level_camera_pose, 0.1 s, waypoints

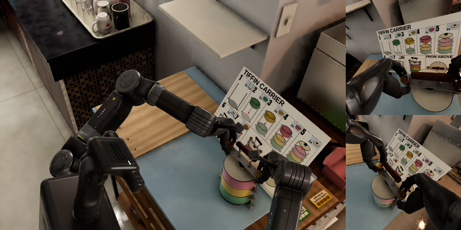R 279 889 591, -27 96 13, 43 0 90, 31, tips 15 24 124, 24 70 125, 6 70 125, -10 40 66, -21 39 60. L 195 891 710, 27 96 -12, -42 0 -91, 32, tips 15 -23 125, 24 -70 126, 6 -70 126, -10 -40 66, -21 -39 59. Base. Camera 1088, 1 73 69, 100 -1 0
R570722398473596513543500590031t500500500i500500500m500500500r500500500l500500500 L549723427527596488458500409032t500500500i500500500m500500500r500500500l500500500 B500500500

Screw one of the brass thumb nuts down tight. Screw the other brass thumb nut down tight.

R570723398474596513543500590024t500503500i500495500m500496500 L549723427526596487456500410021t500494500i500506500m500506500l501500500
